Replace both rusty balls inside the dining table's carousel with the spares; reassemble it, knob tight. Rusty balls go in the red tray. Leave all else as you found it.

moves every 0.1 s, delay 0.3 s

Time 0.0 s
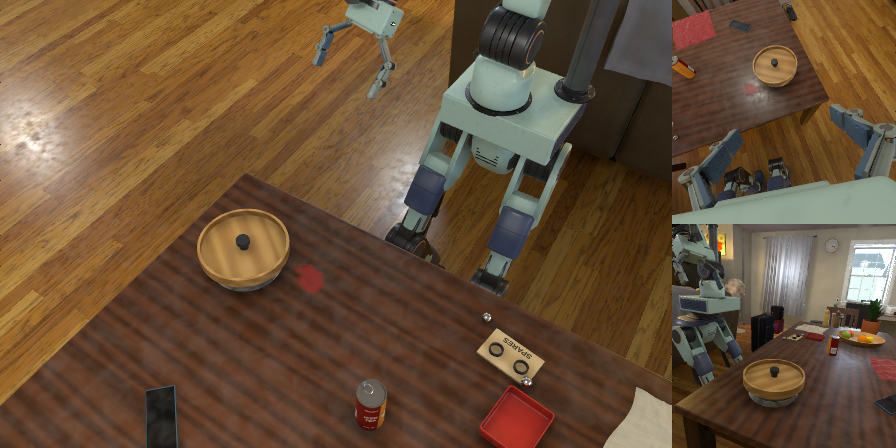C549 R496706527457582461424491565138e600604571

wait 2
R497498501501500500500
R493496502502501500500
R489494503503502500500
R486492504504502500500
R482489504505502499500
R478487502506502499500
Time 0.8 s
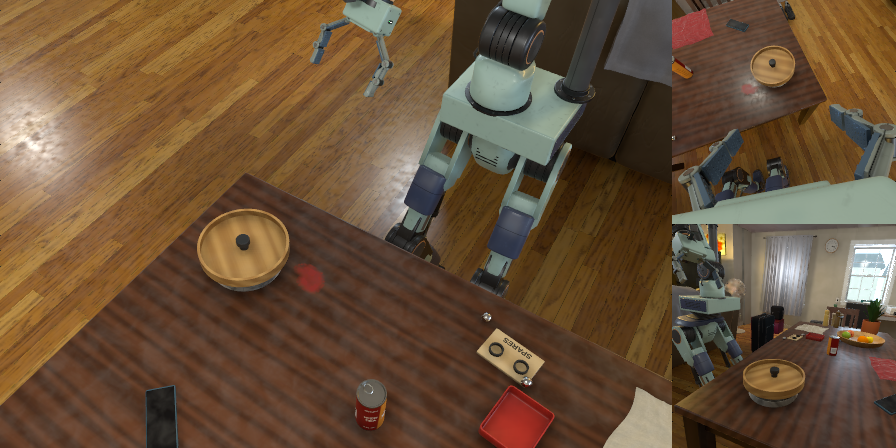C549 R494705528457583463425490565138e599603570

R475486501507503499500
R473485498508503499500
R471485494508503499500
R469487489508503499500
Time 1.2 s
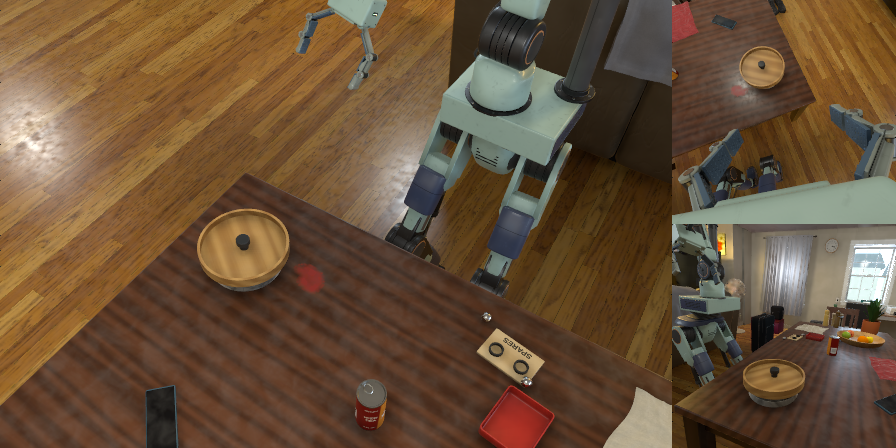C549 R484699530457586473427485567138e592599558

R468490484508503498500
R467493479508502498500
R467497473508502497500
R468503469507502496500e462507462
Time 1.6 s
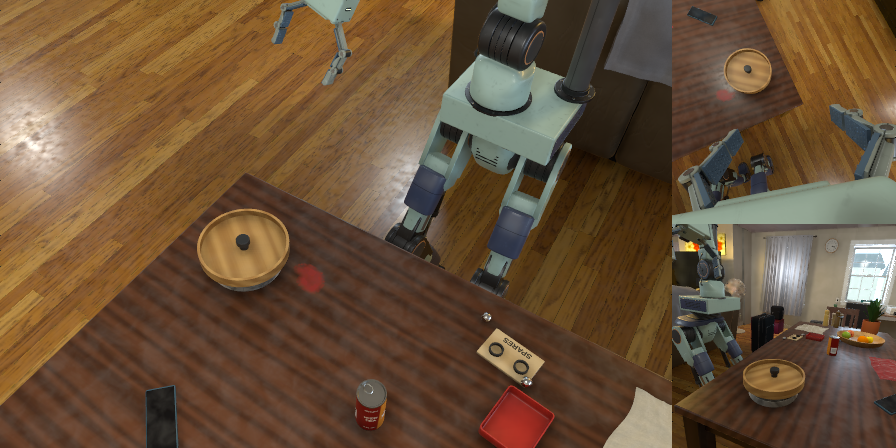C549 R473694526459590484429479568138e584597547

R469510465506502496500e461511467
R471516465505502496500e460515468
R475521461504502495500e460518469
R478526460503502494500e460521472
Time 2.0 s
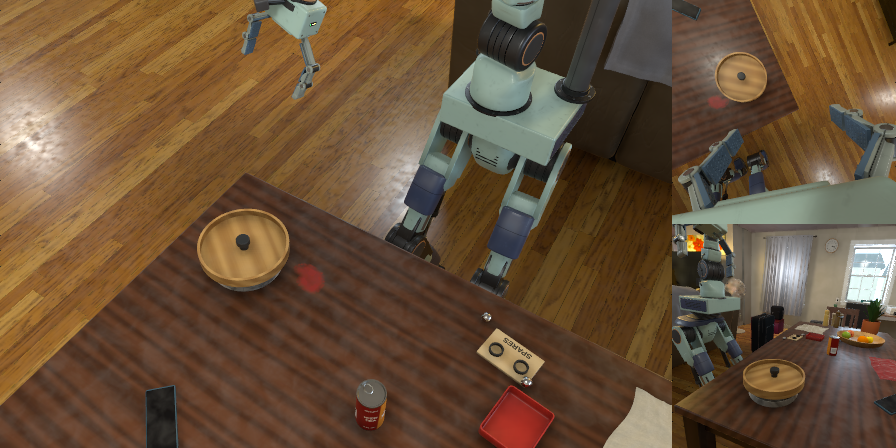C549 R458694514465594496430476567138e568598529

R481531461501502494500e460524475
R484534462500503493500e463527479
R488536464500503493500e464529482
R491536467500503493500e467528486
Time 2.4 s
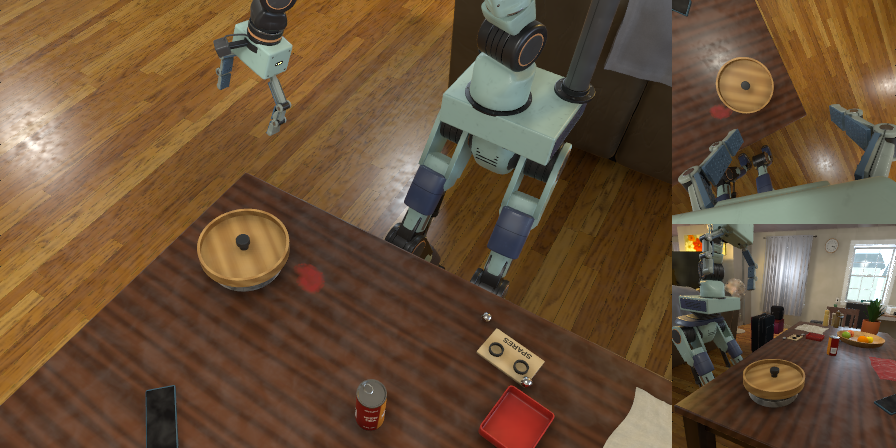C549 R447704497474597503430479568138e549606515

R494535470499503494500e470528489
R495534474498503494500e473527491
R497532477498503494500e476526493
R499528481498504494500e480524496
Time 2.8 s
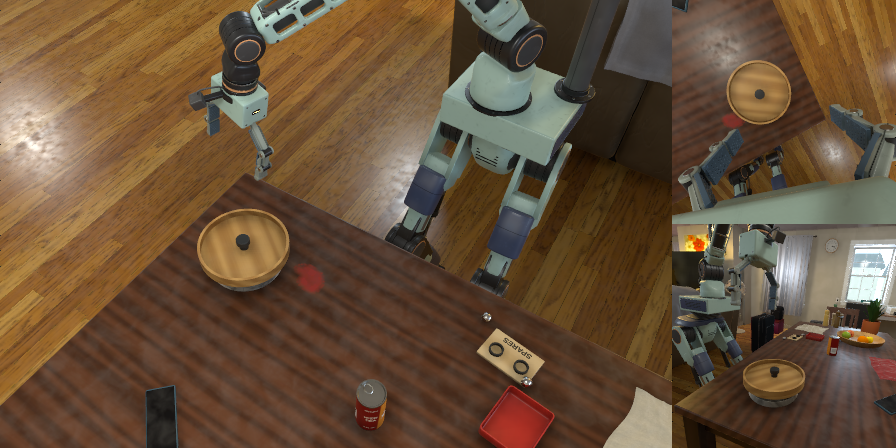C549 R442720482486599504432487572138e532619507

R500524484498504495500e483522497
R500520488498503496500e487517498
R501516491498502497500e490513499
R500511493498501498500e493509500
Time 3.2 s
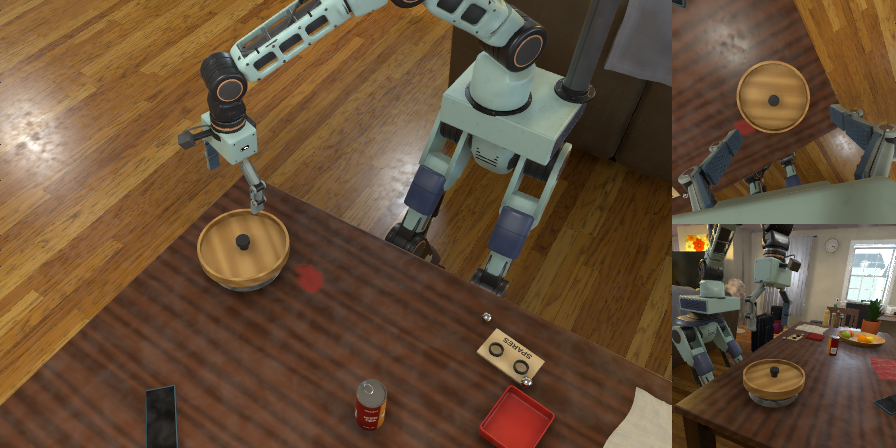C549 R441733472495600502435495576138e521631503

R500506496499501499500e496506500
hold
hold
hold
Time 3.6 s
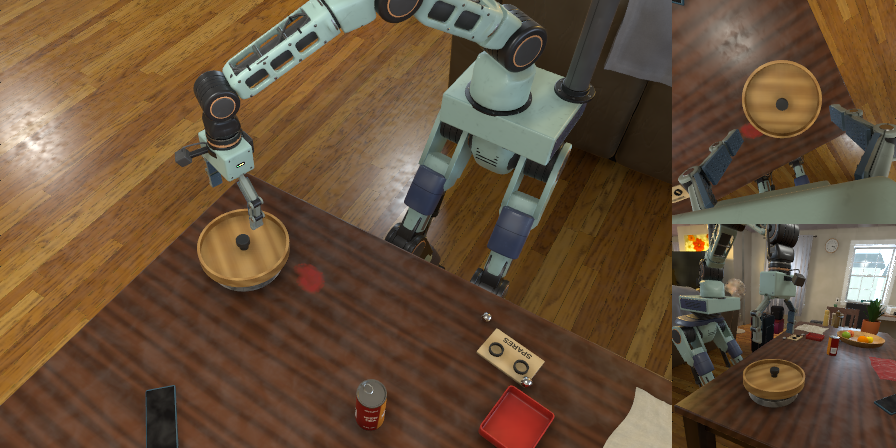C549 R441740468500600500437500578138e516638503

hold
R500506500500501500460
R500513500500502500460
R500522500500503500460
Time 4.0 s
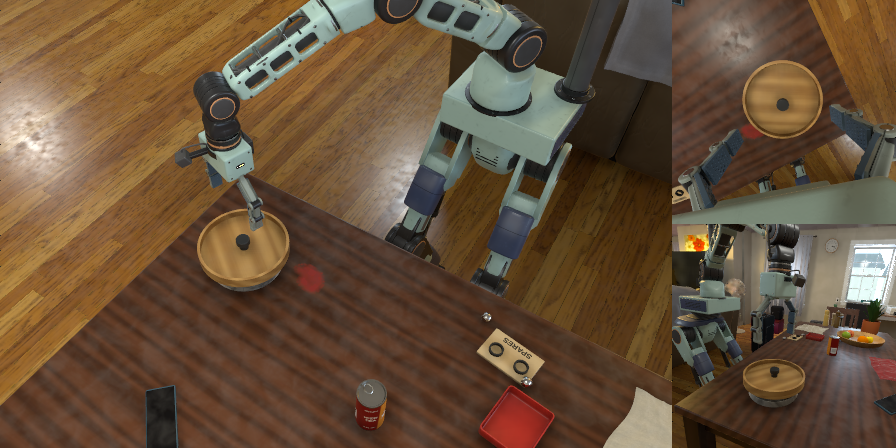C549 R441740468500600500437500578138e516638503

R500527500500504500460
R500525500500504500460e498511490
R500519500500503500460e501509487
R500512499500502501462e502506490
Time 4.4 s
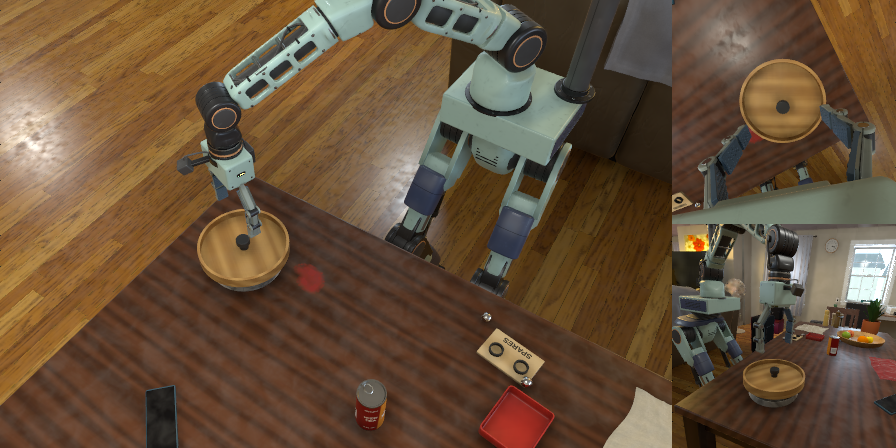C549 R441747468500600500440500580109e515641502

R500508500e502504494
R500503500e501502497
Re500500499
hold
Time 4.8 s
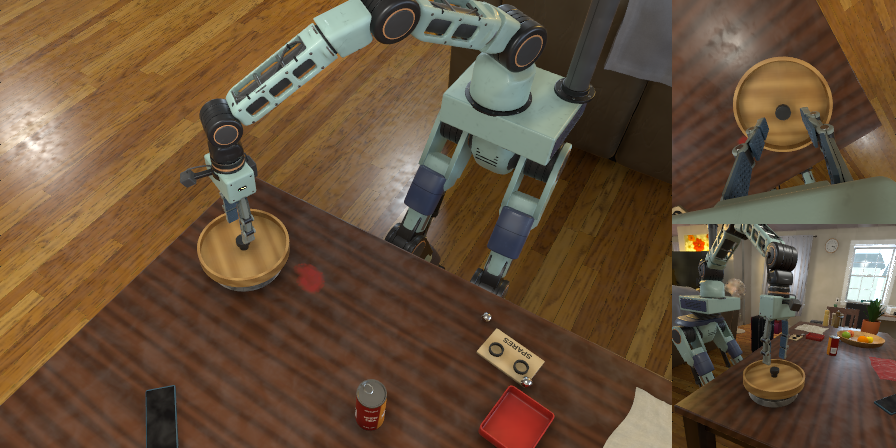C549 R441754468500600500444500583051e514645498

hold
R500506500
R501512500
R501517499500500499500
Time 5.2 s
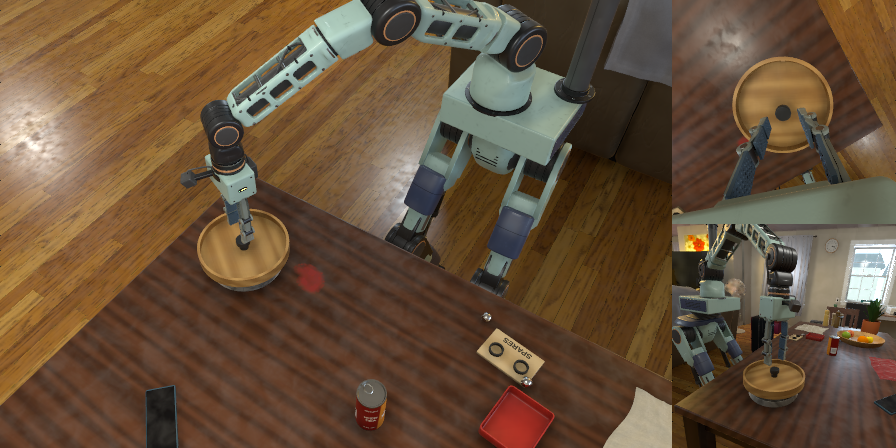C549 R441755468500600500444500583049e515645497

R501518499
R500516500
R500512500
R500509500
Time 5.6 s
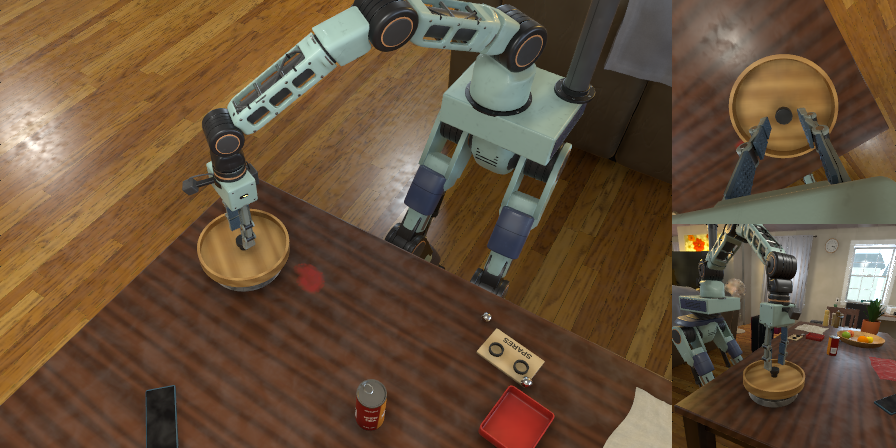C549 R441760468501600500444500583049e514648496

R500506500
hold
hold
R500500500500500500471
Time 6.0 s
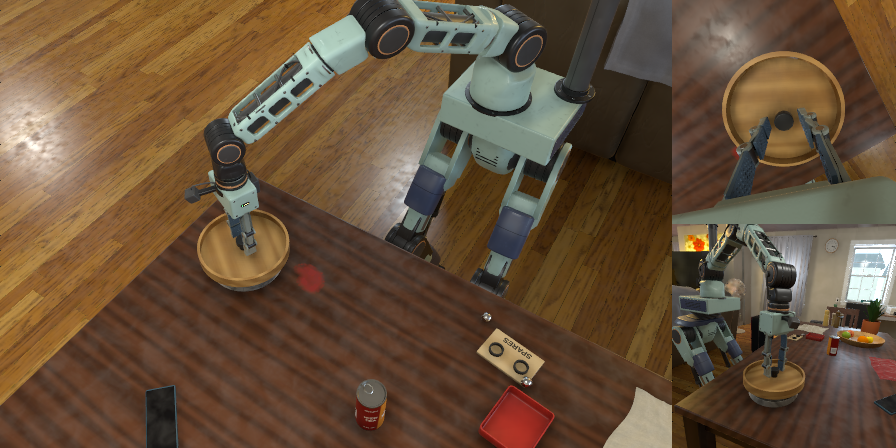C549 R441765468501600500444500583049e512651495

hold
hold
hold
hold
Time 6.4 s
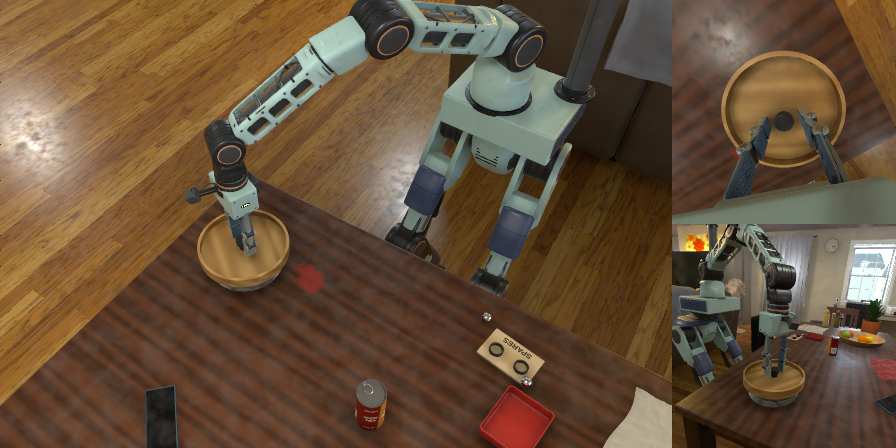C549 R441766468500600500444500583047e512651495

hold
hold
hold
hold
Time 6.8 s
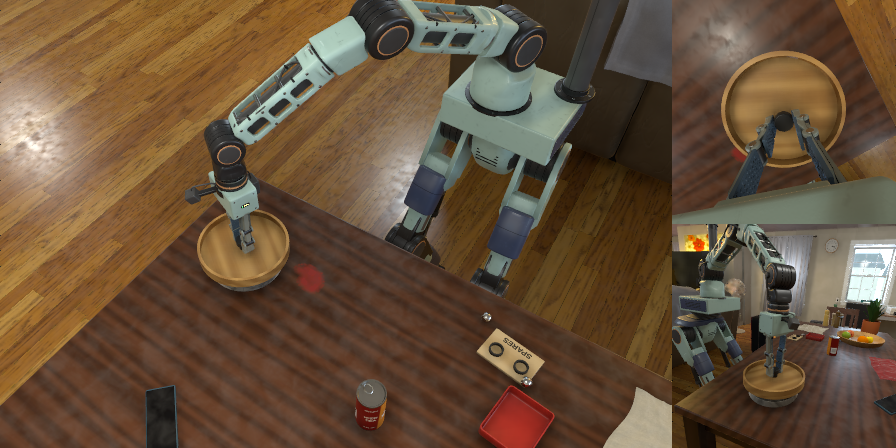C549 R441766468501600500444500583029e512651495

hold
R500504500
R500507500
R500510500500499500500
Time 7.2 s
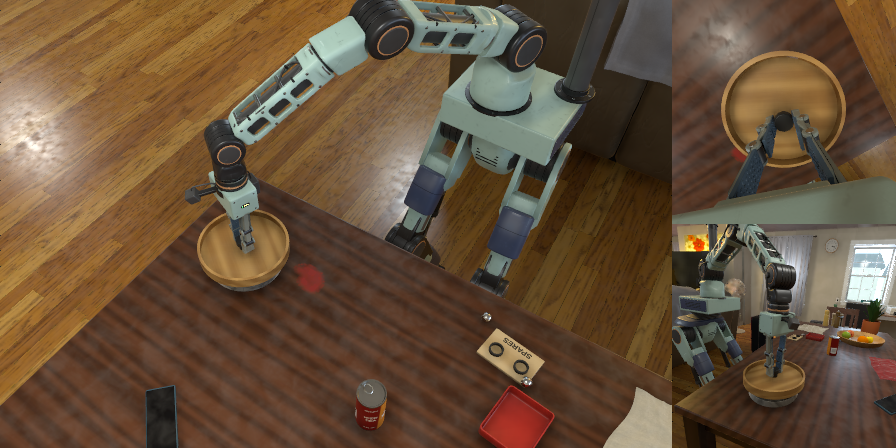C549 R441766468501600500444500583029e512651495

R500512500500497500500
R500513500500492500500
R500513500500485500500
R500513500500475500500
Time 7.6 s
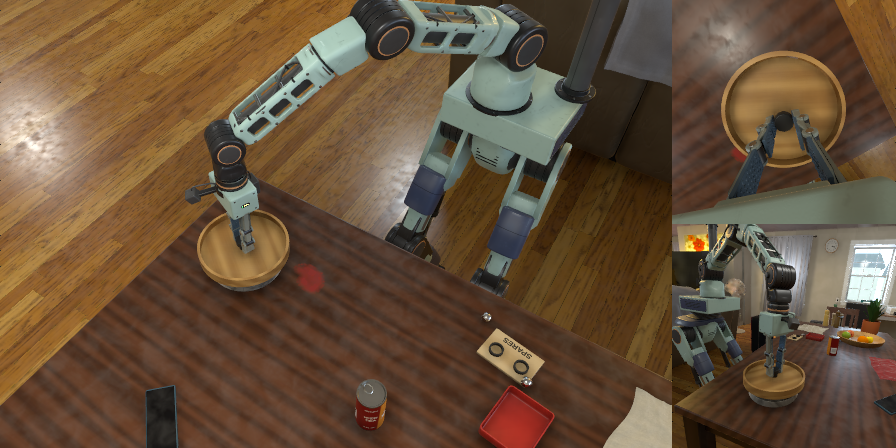C549 R441766468500600500443500582029e512652495

R500513500500468500500
R500513500500478500500
hold
R500513499500498500500
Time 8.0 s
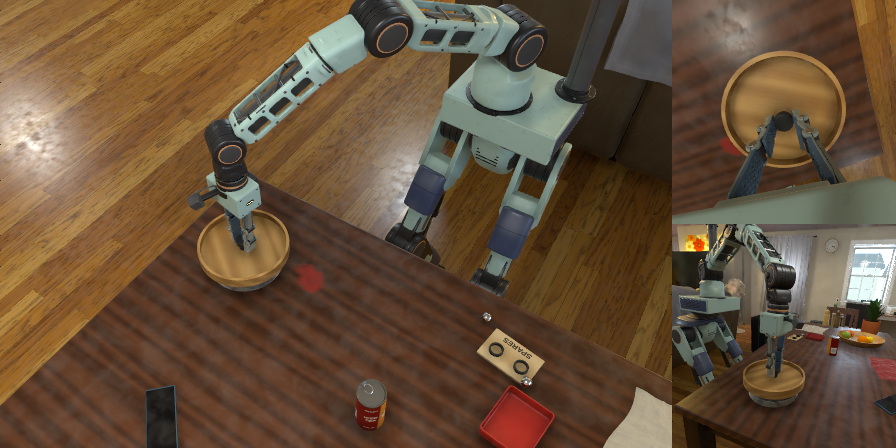C549 R441766468500600500423500564029e511652497

hold
R500513499500497500500
R500513500500487500500
R500513500501475500500
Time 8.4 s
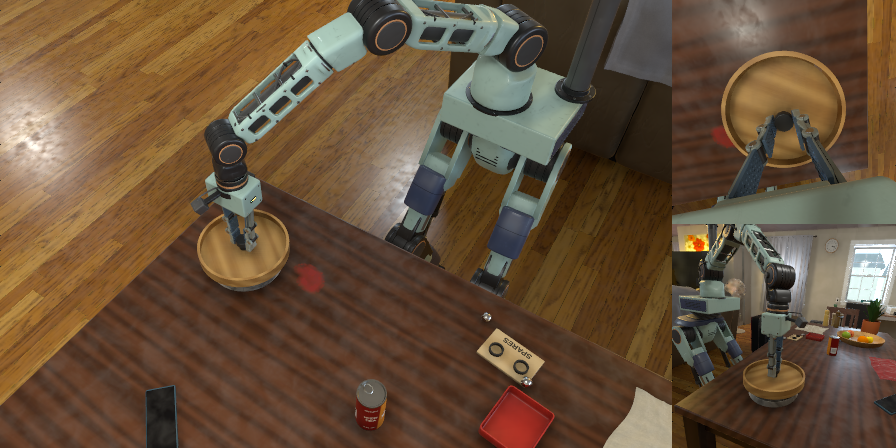C549 R441766468500600500415500553029e511652498

R500513500501462499500
R500513500501451499500
R500512500501447500500e490505513
R500512500501446499500
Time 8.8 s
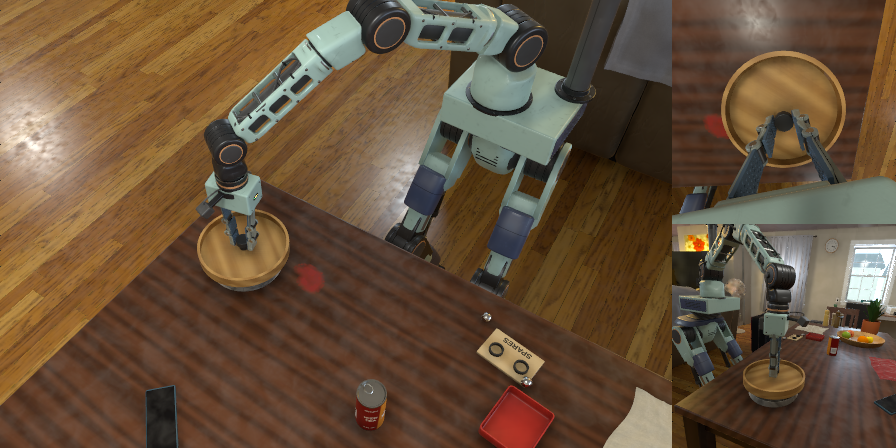C549 R441766468500600500404500529029e510651499

R500511500501446499500
R500511500501446499500
R500511501501447499500
R500510501501446499500
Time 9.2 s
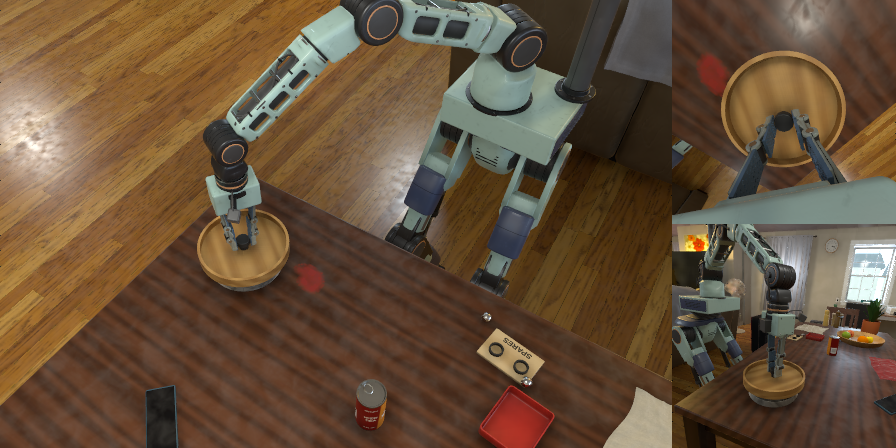C549 R441766468500600500412500452029e507652504

R500510501501446499500
R500510501502446499500e492510512
R500509501502447499500
R500509502502447499500
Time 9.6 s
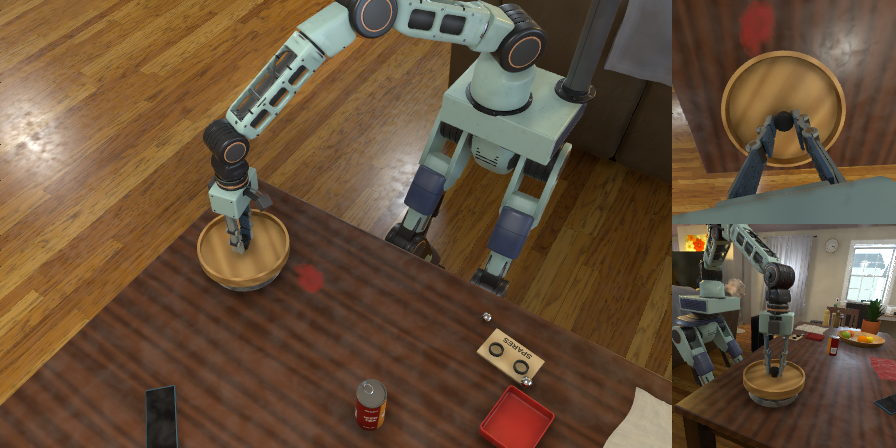C549 R441766468499600499474499403029e505652509

R500509502503446500500
R500508502503446500500
R500508502503446500500
R500508503502446500500e494510510
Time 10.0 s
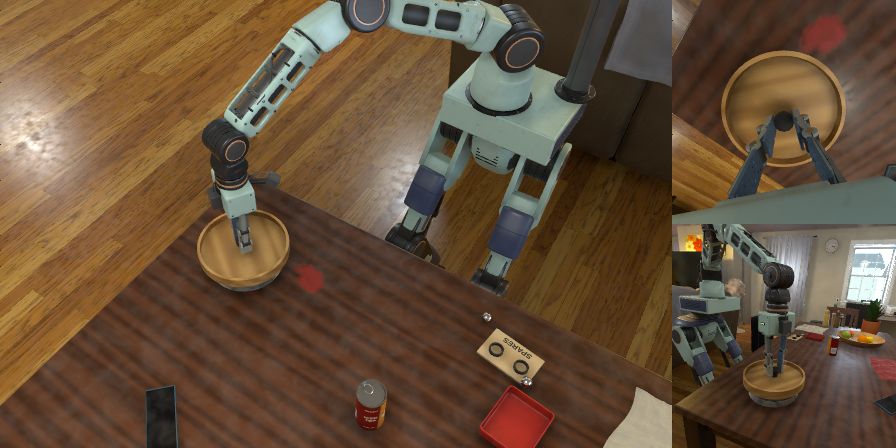C549 R441766468500600498551498414029e503654515

R499507503502446501500e494509511
R499507503502446501500e495508508
R499507503502447501500e496508508
R499506503502446501500e496508509
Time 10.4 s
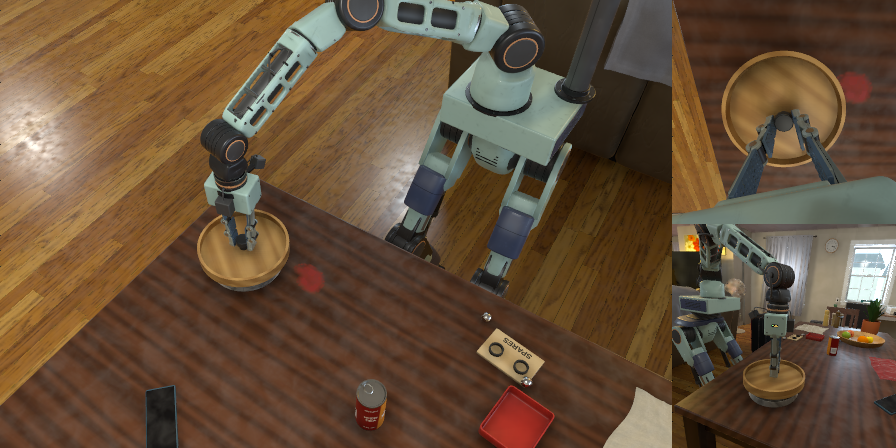C549 R442765467501600499599499489029e500658521

R499506503501447501500
R499506503501447500500
R498505503501446500500
R498505503501446500500
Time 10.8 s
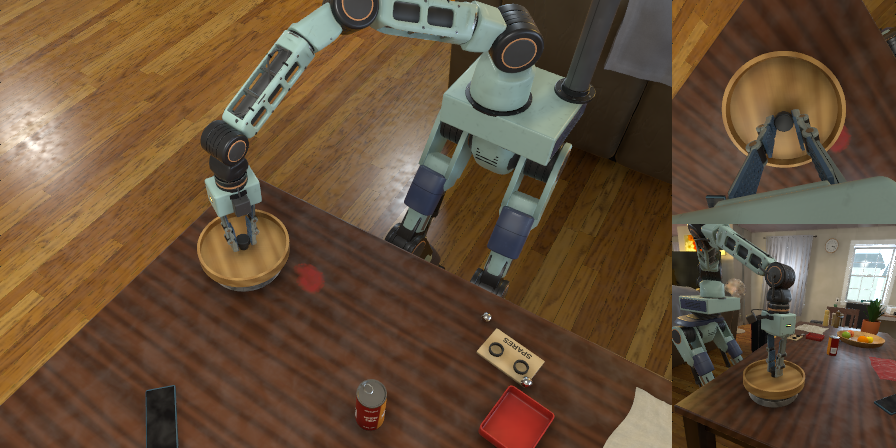C549 R442765467501600499583500555029e499660523

R498504503501447500500e496510509
R498504503501448500500e496511509
R498504503501459500500
R498503503501472500513
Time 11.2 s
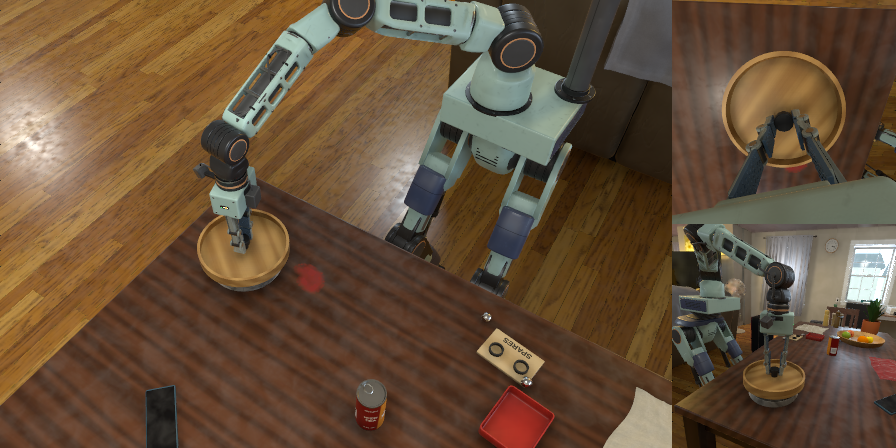C549 R442765467500600499518501598029e498662526

R498503503501485500500
R498502502501497500500
R499500501501516501500
R500499500500534501500
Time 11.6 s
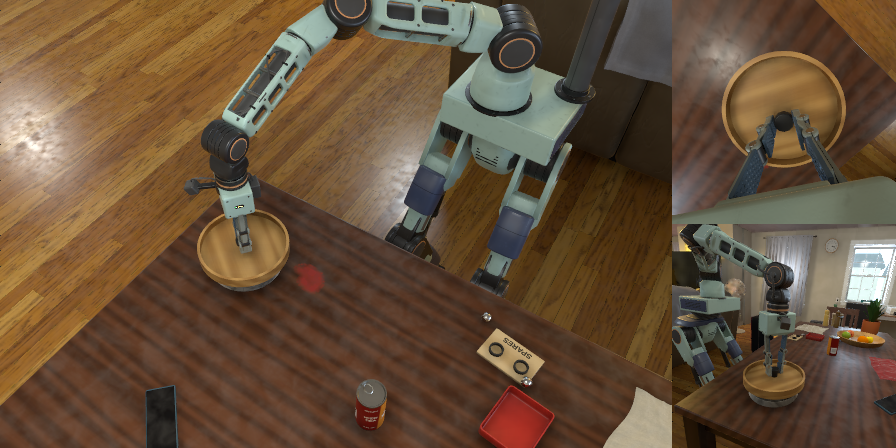C549 R442765468501600499464501593032e496665529

R501499499500545501500
R500500500500549500500e502496496
R500500499499551500500
R500501501499551500500
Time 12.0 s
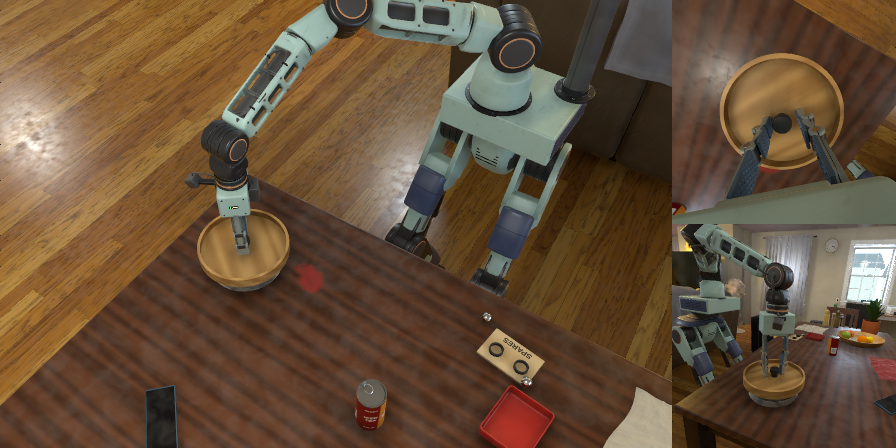C549 R441766468500600500496500600042e497664528

R500500500500551501500
R500499499500552501500
R500500500500551500500
R500500500500551500500
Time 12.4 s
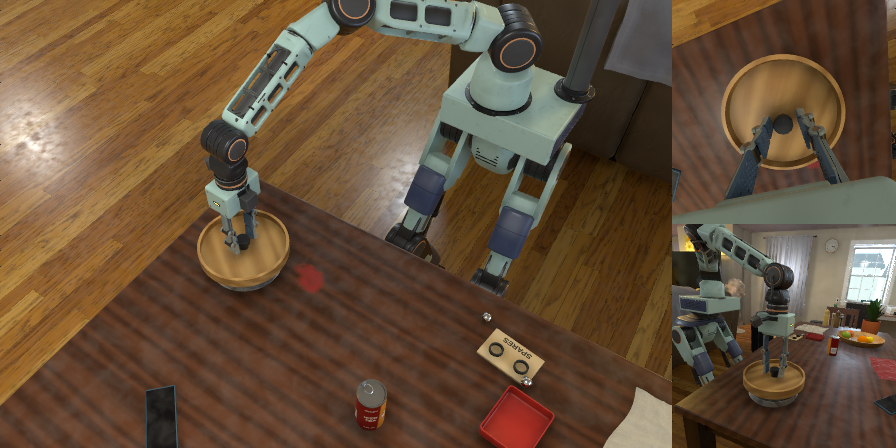C549 R441766468500600500567500574042e498661526

R500500499500551501500e504494492
R500499499499552501500
R500500500499552500500
R500500500500551500500
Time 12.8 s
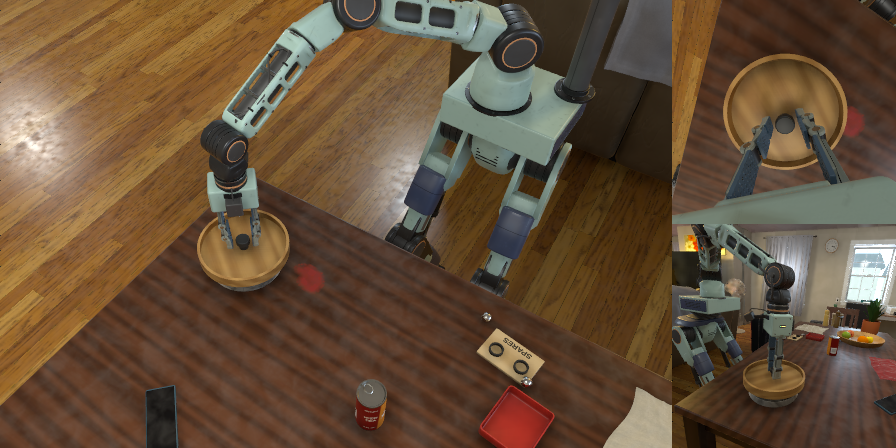C549 R441766468500600500600500505042e500658521

R501500500500550500500
R500499500500551501500
R500500500500551501500e504496492
R500500499499551501500
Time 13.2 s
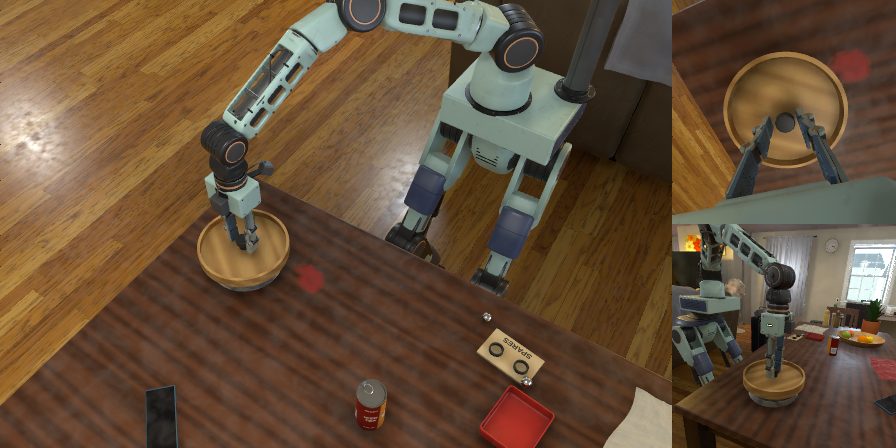C549 R441766468500600500574500433042e502655517

R500500500499551500500
R500500500499551500500
R500500500500551501500
R501500500500551500500
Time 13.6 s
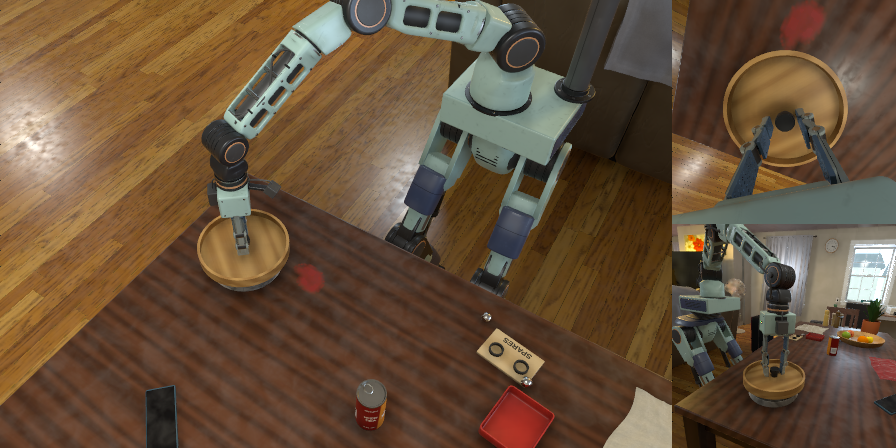C549 R441766468500600500505500400042e504653513

R501500499500551500500
R500500500500552501500
R500500500500552501500e505498491
R500500500499550500500
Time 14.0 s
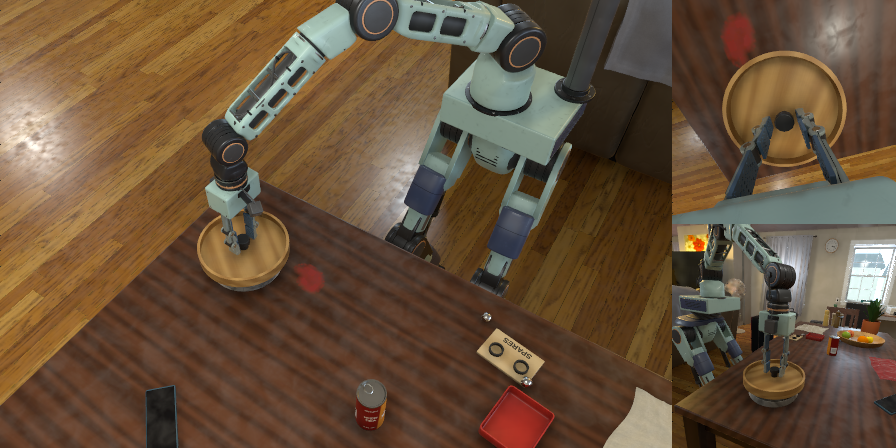C549 R441766468501600500433500426042e506651508

R500500500499551500500
R500500499500551501500
R500500499500550501500
R500500500500550500500
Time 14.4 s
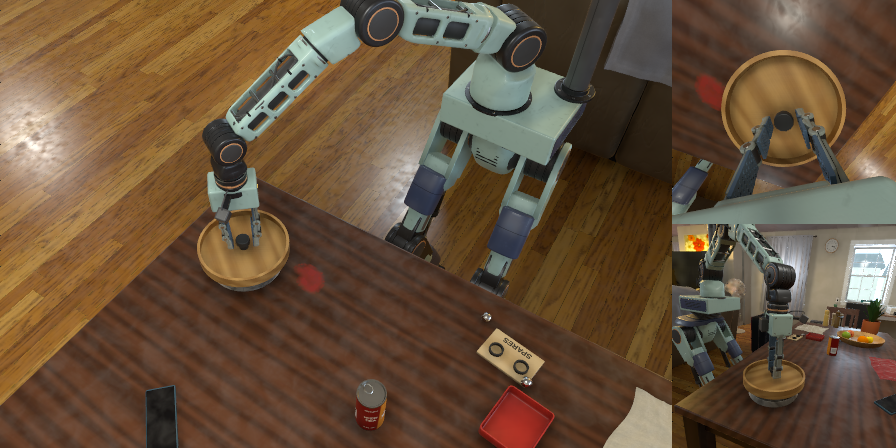C549 R441766468501600500400501495042e508651503

R501500500500544500500
R500500499500536500500
R500500500500521500500
hold
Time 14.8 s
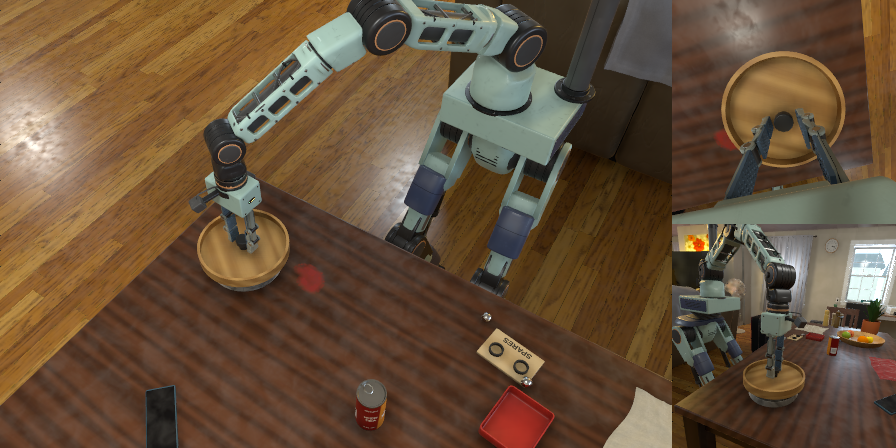C549 R441766468500600500429500571042e512651496

hold
R500500500500500500478
hold
hold
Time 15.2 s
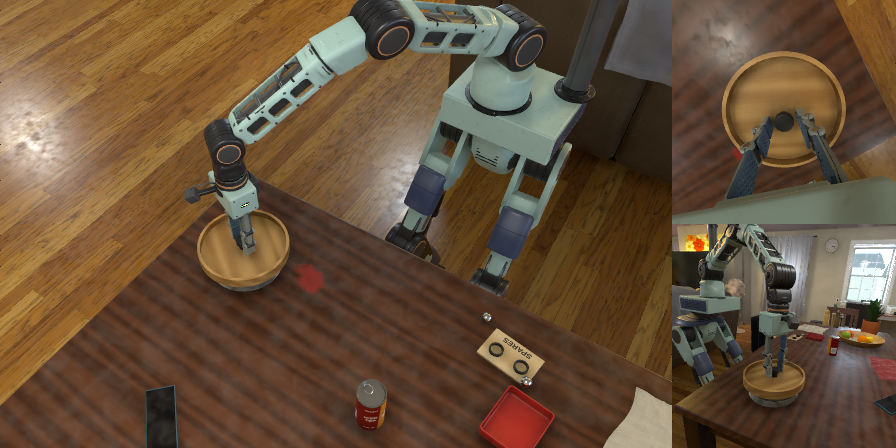C549 R441766468500600500444500583042e512651495

hold
hold
hold
hold
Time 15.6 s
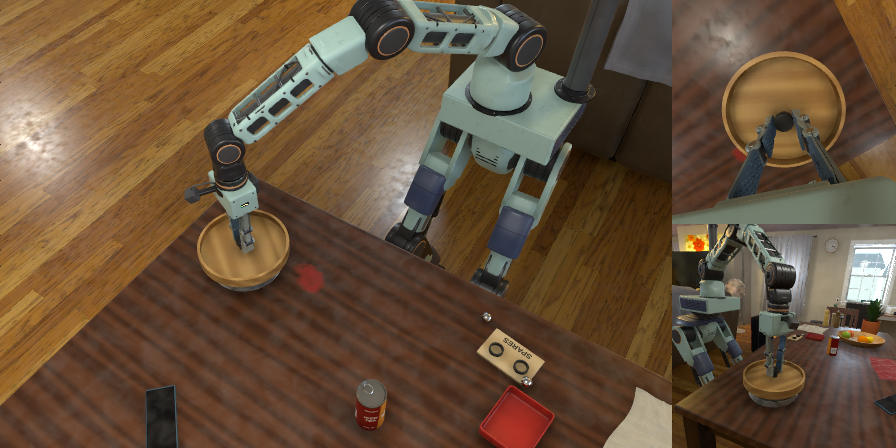C549 R441766468501600500444500583029e512651495

hold
R500501500500487500500e497499506
R500501500500473500500
R500501500500461500500
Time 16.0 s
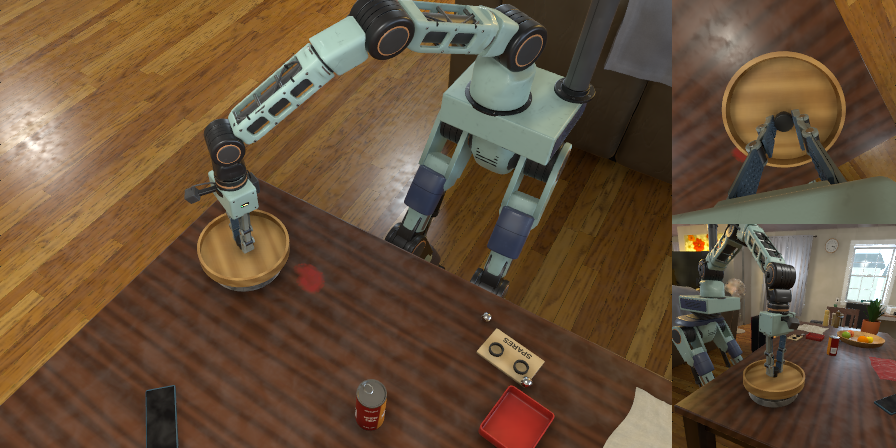C549 R441766468501600500444500583029e512651495

R500501500501452500500
R500501500501448500500
R500502500500448500500
R500502501501447500500e493501514
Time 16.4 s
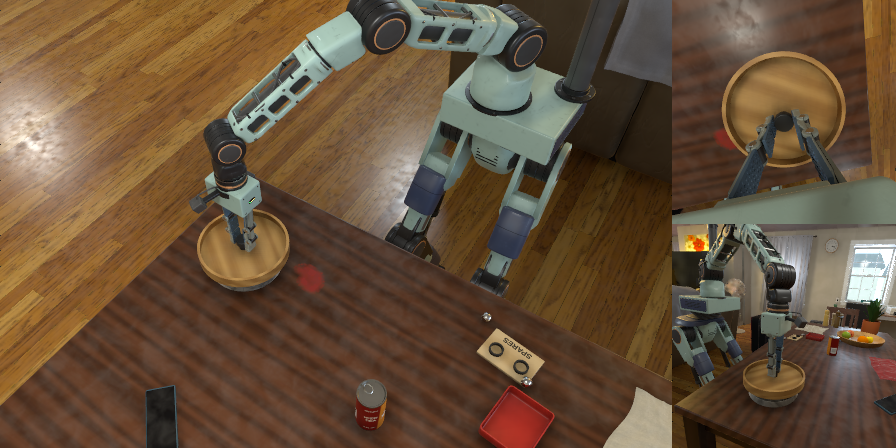C549 R441766468500600500413500549029e511651498

R500502501501447500500
R500502501500447499500
R500502501501447499500
R500502501501447500500
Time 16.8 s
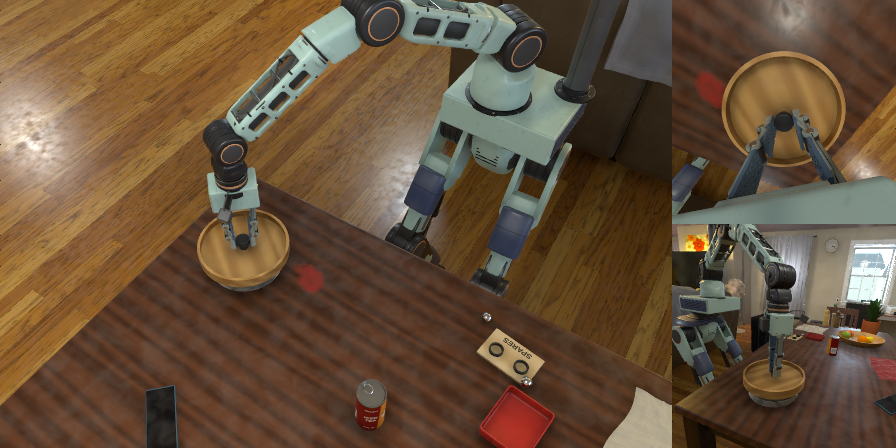C549 R441765468500600500404500471029e508651503

R500502501501447499500
R500502501501447499500
R500502501501447499500e492507513
R500502502502447499500
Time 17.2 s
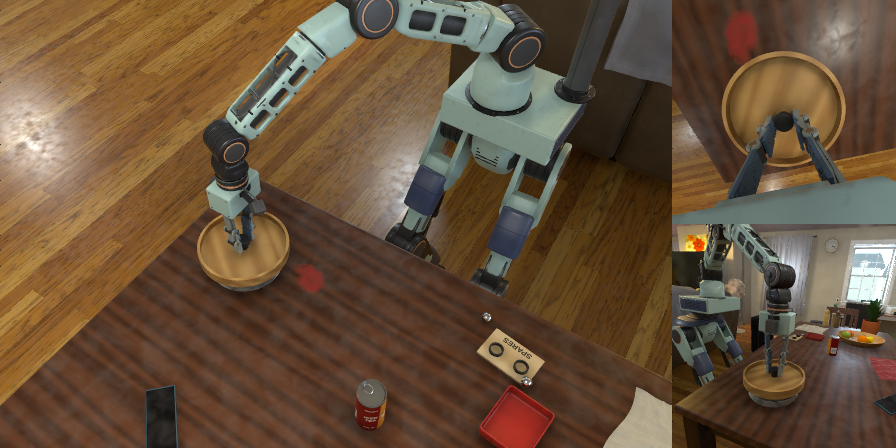C549 R441765468500600500454499411029e506651508

R499502502502447499500
R499503502502447500500
R499503502502447500500
R499503502502448500500e495508509
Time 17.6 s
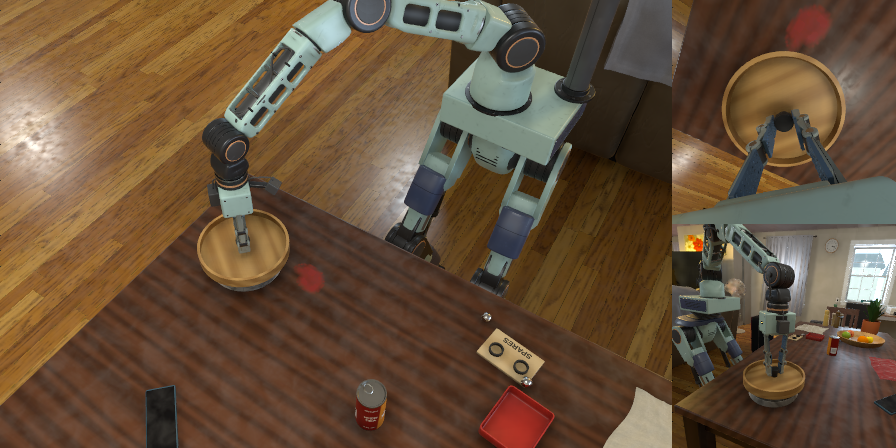C549 R441765468500600499533499406029e503653514

R499503502502447501500
R499503502502447501500
R499503502502447501500e495509510
R499503503502447501500
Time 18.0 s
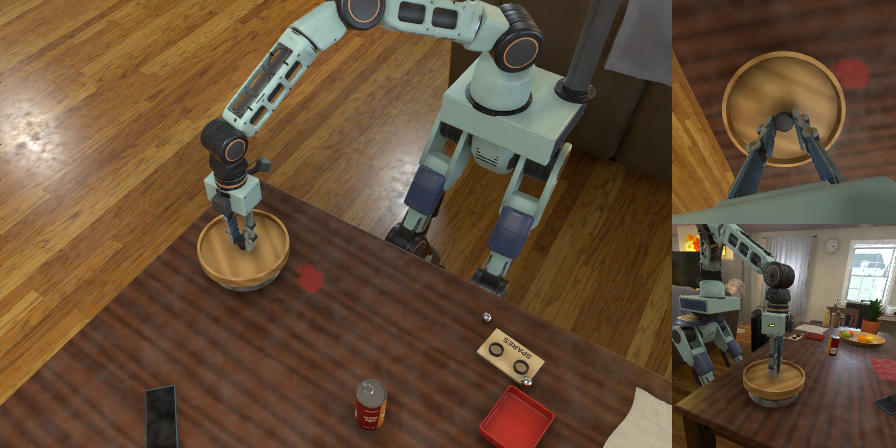C549 R441765467501600499591499459029e501656519

R499503503501447501500
R499503503501446501500
R499504503501447501500
R499504503501447500500
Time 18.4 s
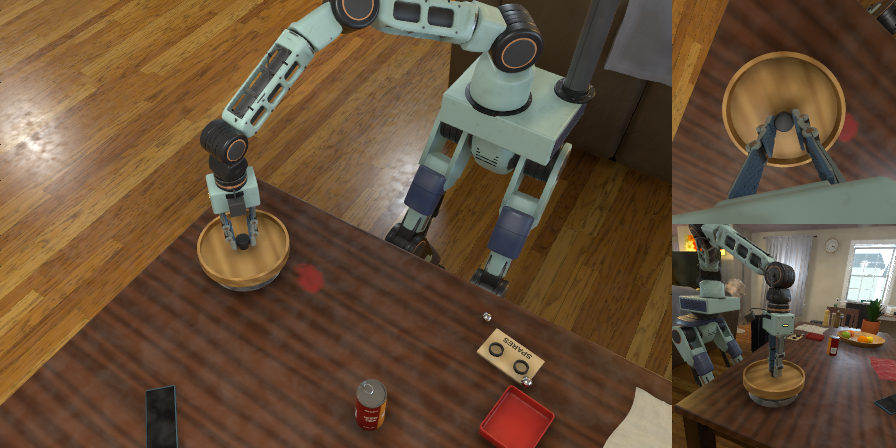C549 R442765467501600499593499538029e499659523

R499504503501447500500e496510509
R499504503501446500500e496510509
R499504503501449500500e497508507
R499504503501460500500e498506505
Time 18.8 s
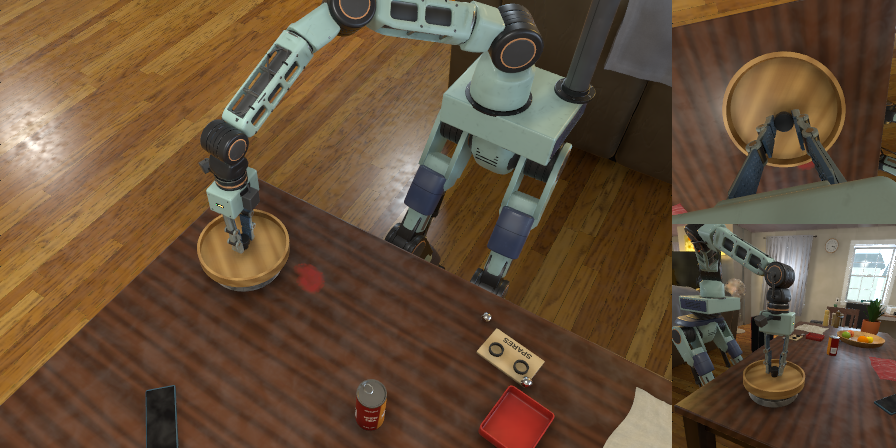C549 R442765467501600499537500593029e498662526

R498504503501472500513e498506503
R499503503501485500500
R499503503501498500500
R500500501500517500500
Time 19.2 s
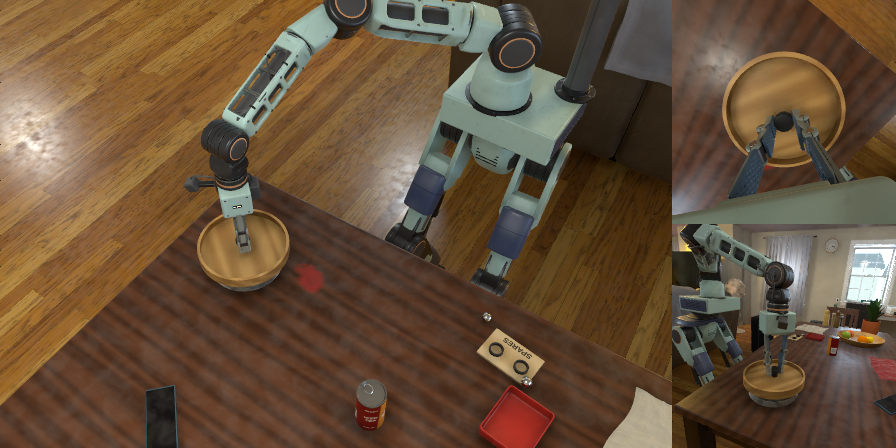C549 R442765467500600499470501595029e497665529

R500499499500534501500
R500500499500545501500
R500500500500550500500
R500499500500551500500e502496494
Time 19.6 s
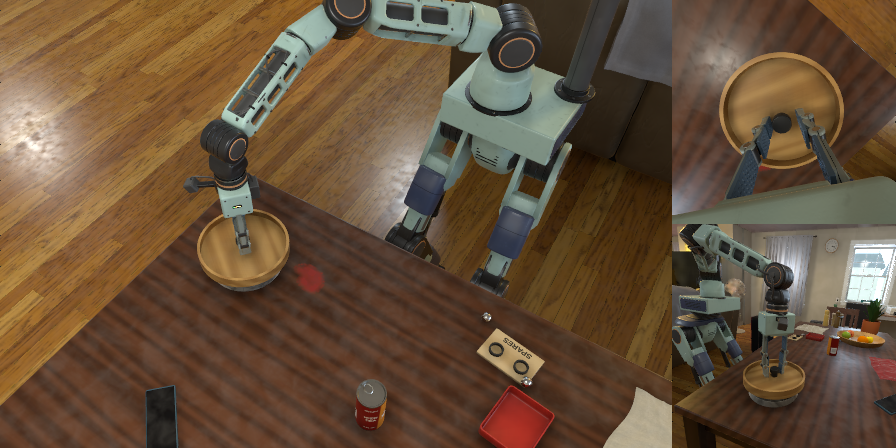C549 R441765468500600500487500599042e497664529

R500500500500551501500
R500500500500550501500
R500499499499551501500
R500500500499552500500
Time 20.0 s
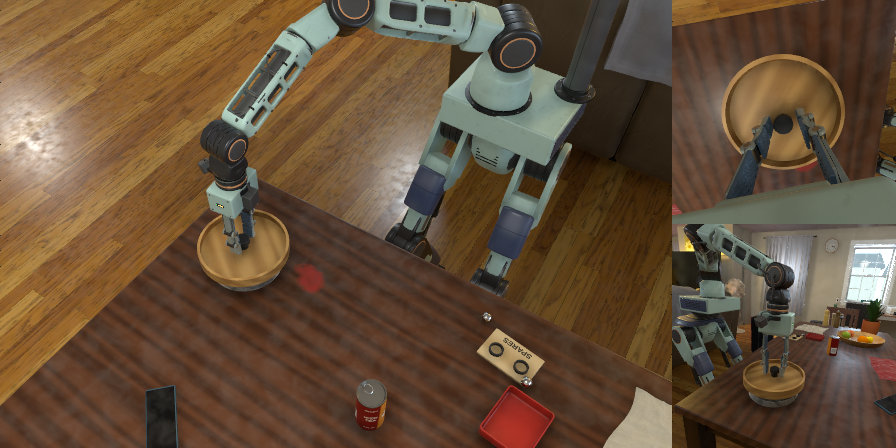C549 R441765468500600500552500585042e498662526

R500500500500552500500
R500500500500551500500e503496494
R501500500499551501500
R500500501499552501500
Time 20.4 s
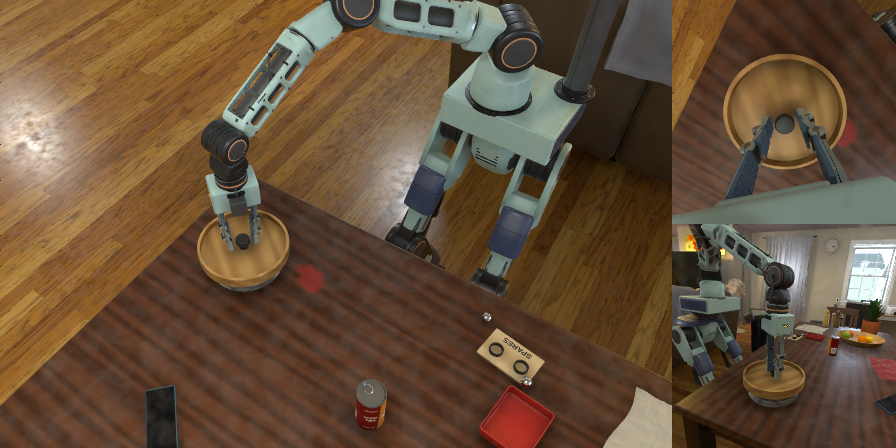C549 R441765468500600500599500514042e500658522

R500499499500551500500
R500500499500551500500
R500500500500551501500
R500500500499551501500
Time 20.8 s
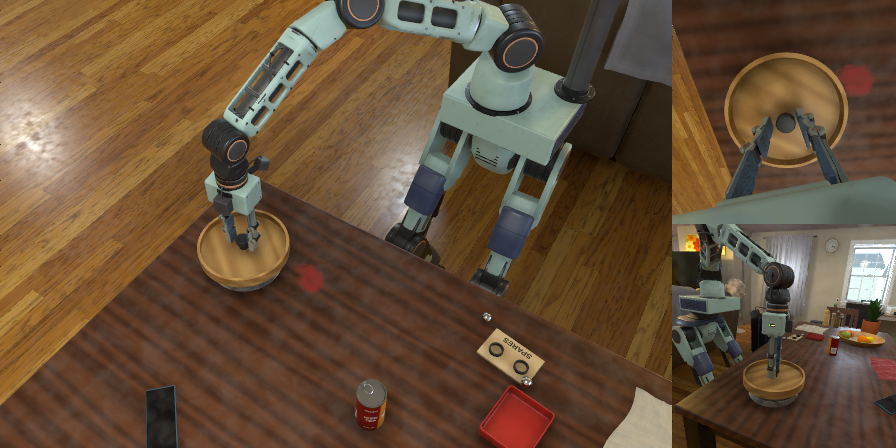C549 R441765468500600500586500448042e501656520

R501500500499551500500
R500500500500551500500e504498492
R500499499500551500500
R500500500499552500500
